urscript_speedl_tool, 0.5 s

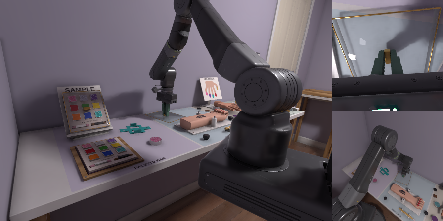R 11 289 964, 0 100 0, -75 0 66, 11. Base. Camera 318, 1 27 96, 100 -5 0

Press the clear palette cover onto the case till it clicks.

speedl(in_tool([0.021, 0.003, -0.032, 0.00, 0.00, 0.06]), a=5)
rq_move(254)
set_base([0.000, 0.000, 0.000])
